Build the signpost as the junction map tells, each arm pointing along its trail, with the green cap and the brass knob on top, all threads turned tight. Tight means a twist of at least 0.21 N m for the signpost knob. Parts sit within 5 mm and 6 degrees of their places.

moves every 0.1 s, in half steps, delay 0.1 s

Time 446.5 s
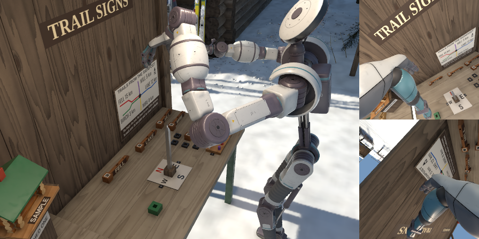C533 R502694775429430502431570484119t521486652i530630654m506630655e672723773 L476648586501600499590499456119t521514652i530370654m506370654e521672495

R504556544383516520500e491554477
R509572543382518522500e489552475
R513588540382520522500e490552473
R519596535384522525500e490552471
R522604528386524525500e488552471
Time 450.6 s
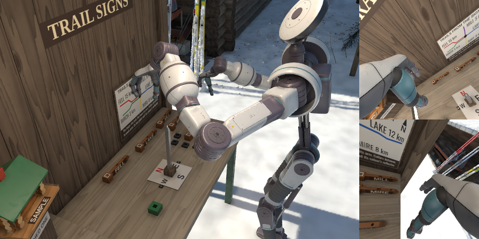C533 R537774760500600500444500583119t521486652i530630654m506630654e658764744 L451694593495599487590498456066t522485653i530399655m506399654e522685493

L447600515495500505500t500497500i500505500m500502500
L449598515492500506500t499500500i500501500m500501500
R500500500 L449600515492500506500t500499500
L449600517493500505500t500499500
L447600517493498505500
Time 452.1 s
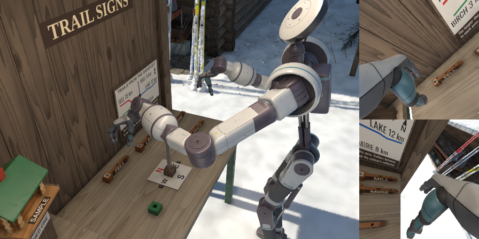C533 R537774760500600500444500583119t521486652i530630654m506630654e658764744 L411770604486594468590499457062t522484653i530401655m506401655e513713519

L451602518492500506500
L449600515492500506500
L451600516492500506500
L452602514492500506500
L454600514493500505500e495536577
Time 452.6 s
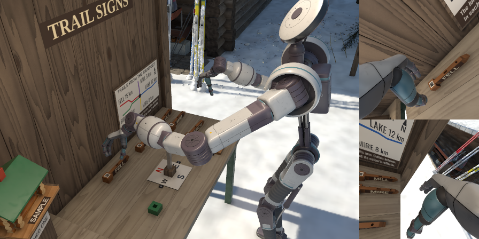C533 R537774760500600500444500583119t521486652i530630654m506630654e658764744 L399796607483591462590499457062t522484653i530401655m506401655e511724536

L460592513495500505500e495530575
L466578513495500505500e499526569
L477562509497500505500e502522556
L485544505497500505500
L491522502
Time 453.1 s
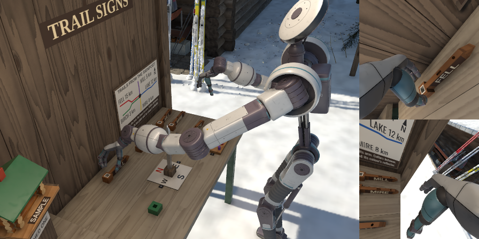C533 R537774760500600500444500583119t521486652i530630654m506630654e658764744 L391814609481589458590499457062t522484653i530401655m506401655e510730552

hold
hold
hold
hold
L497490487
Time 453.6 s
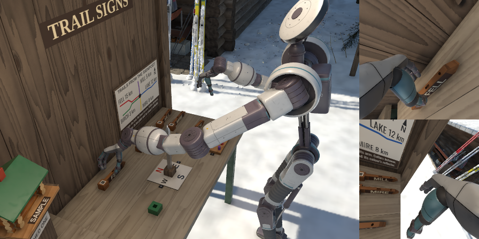C533 R537774760500600500444500583119t521486652i530630654m506630654e658764744 L390816609480588457590500457062t522484653i530401655m506401655e510730553

L494480472
L487482450
L483494439
L486508445
L491514467
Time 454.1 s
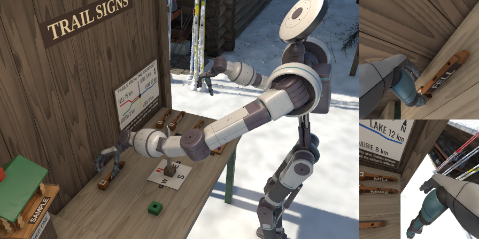C533 R537774760500600500444500583119t521486652i530630654m506630654e658764744 L388813598479588458590500457062t522484653i530401655m506401655e510729546

L495512485
hold
L500500500
hold
hold
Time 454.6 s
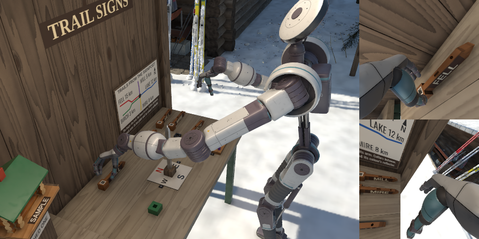C533 R537774760500600500444500583119t521486652i530630654m506630654e658764744 L387815596480588458590500457062t522484653i530401655m506401655e511729546

hold
L497508495500498500500
L494516490
L493526486
L491530486
L493532486
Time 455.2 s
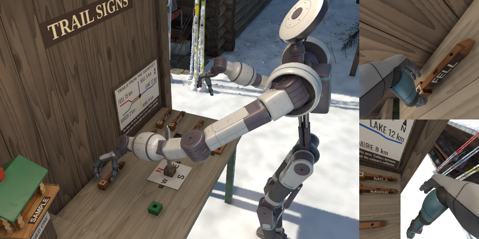C533 R537774760500600500444500583119t521486652i530630654m506630654e658764744 L386820593480588457591500458062t522484653i530401655m506401655e511731548

L494528488
L494520488
L496514491
hold
hold
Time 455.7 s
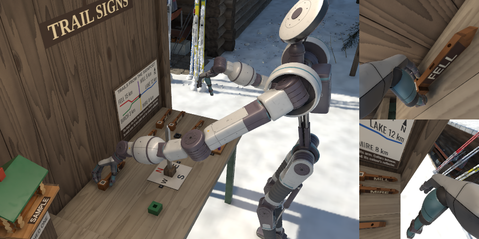C533 R537774760500600500444500583119t521486652i530630654m506630654e658764744 L385825591480588457591500458062t522484653i530401655m506401655e511733551

L500500502
hold
Lt500498500i500502500m500502500
Lt500495500i500505500m500505500
Lm500505500
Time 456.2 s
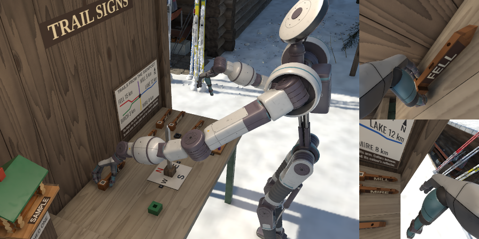C533 R537774760500600500444500583119t521486652i530630654m506630654e658764744 L385825591480588457591500458059t522482653i530403655m506403655e511733551

Lt500496500i500505500m500505500
Lt500496500i500505500m500505500
Lt500496500i500505500m500505500
Lt500496500i500505500m500505500
Lt500496500i500505500m500505500
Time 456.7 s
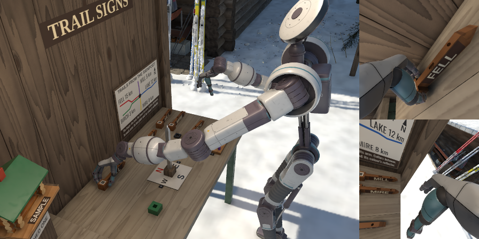C533 R537774760500600500444500583119t521486652i530630654m506630654e658764744 L385825591480588457591500458045t522476654i530411655m506411654e511733551

Lt499495500i500505500m500505500
Lt499500500i500501500m500501500
Lt500489498i500506499m500503499
Lt502477494i500513496m500506497
Lt503468491i500519494m500510496
L500494500t503470492
L500488500t503470492i500521495m500511497
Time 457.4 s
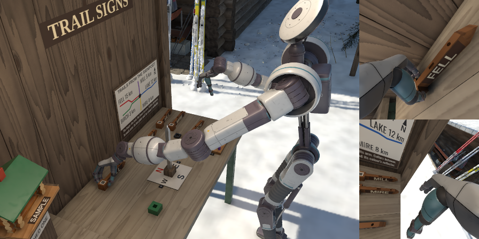C533 R537774760500600500444500583119t521486652i530630654m506630654e658764744 L385825591480588457591500458038t522472653i530414654m506413654e511733551

L500480500
L500476500
L500464500e493480478
L500456500
L500460498
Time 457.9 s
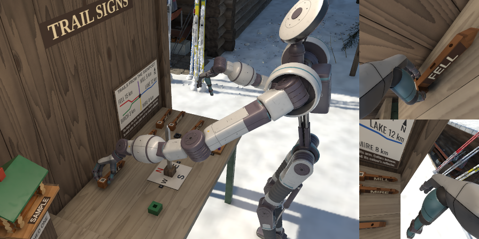C533 R536774760500600500444500583119t521486652i530630654m506630654e658764744 L384817591479588457591501458038t522473653i530415655m505414654e510729546

L502476498
L500490500
hold
hold
hold
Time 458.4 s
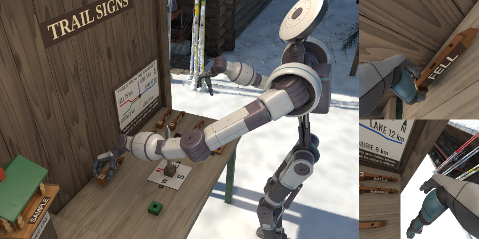C533 R537774760500600500444500583119t521486652i530630654m506630654e658764744 L384814591480588457591500458038t522473653i530415655m505414654e510728545

L504490501500506498500
L510478500500514498500
L516466500500524500500
L525462499502530500500
L533460501502536498500
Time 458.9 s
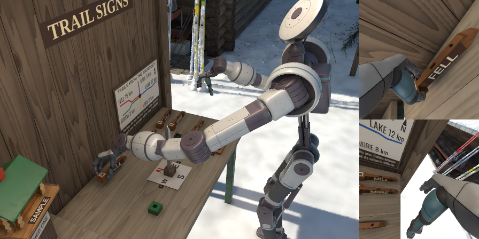C533 R537774760500600500444500583119t521486652i530630654m506630654e658764744 L387808592474588460583500445038t522473653i530415655m505414654e512725535

L536456502502538498500
L538456503500540498500
L538456503500540498500e509458432
L536456502502540498500e510456439
L536456502502540498500
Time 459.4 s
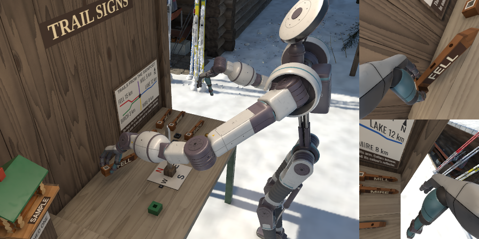C533 R537775760500600500444500583119t521486652i530630654m506630654e658764744 L397797593462588472560500420038t522473653i530415655m505414654e515716517

L536454502502540498500
L538458503501540496500
L538458503501540496500
L538456503500540498500
L538458503500540498500
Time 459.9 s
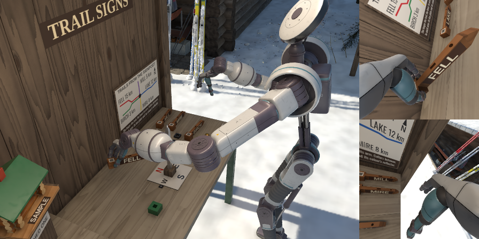C533 R537774760500600500444500583119t521486652i530630654m506630654e658764744 L406786595455588487528500404038t522473653i530415655m505414654e518708506

L538458503500540498500
L538458505501540496500
L538458503501540496500
L538460505500540498500
L538460503500540498500
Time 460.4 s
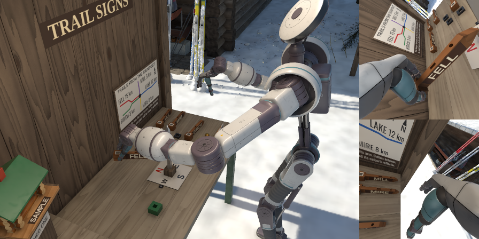C533 R537774760500600500444500583119t521486652i530630654m506630654e658764744 L415777596454589502497500400038t522473653i530415655m505414654e521705500

L538460503500540498500
L538458503498540498500e499488496
L538460505498540498500e496486501
L538458505499540496500e495488503
L538460505501540496500e492492506
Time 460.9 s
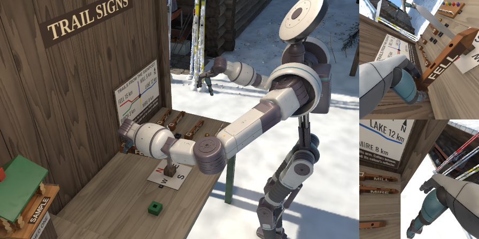C533 R537774760500600500444500583119t521486652i530630654m506630654e658764744 L426765598458589519459500409038t522473653i530415655m505414654e522703498

L538462505498540498500
L536460504498540498500
L537460506498540498500
L537462506498540498500
L539462507498542498500
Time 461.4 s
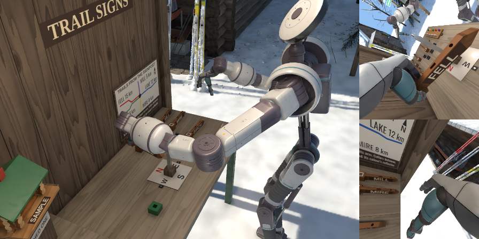C533 R537774760500600500444500583119t521486652i530630654m506630654e658764744 L435757600466589530433500426038t522473653i530415655m505414654e520701500

L537460506498540498500
L539462507498540498500
L539462507498540498500e485486519
L539462507498542498500
L539462507498540500500
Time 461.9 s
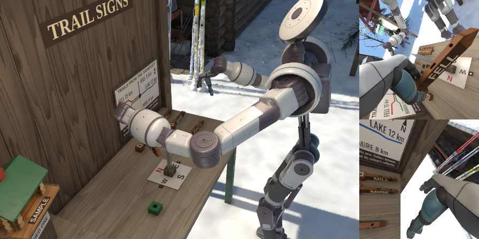C533 R536774760500600500444500583119t521486652i530630654m506630654e658764744 L447746602481589541409500458038t522473653i530415655m505414654e517699504

L539466507498540500500
L539464509498540498500
L539464509498540498500
L541466509498542500500
L543466510498542500500e484486523
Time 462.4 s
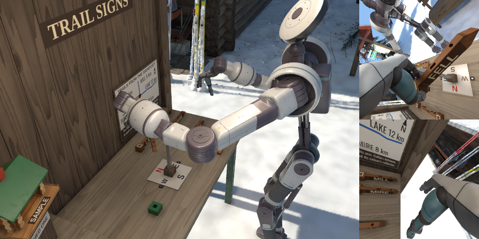C533 R537774760500600500444500583119t521486652i530630654m506630654e658764744 L458737604496589545400500491038t522473653i530415655m505414654e514697509

L545466510498540500500
L545470510498540500500
L547474511498540500500
L547480511498540500500e485484521
L541494511498536500500e488474516
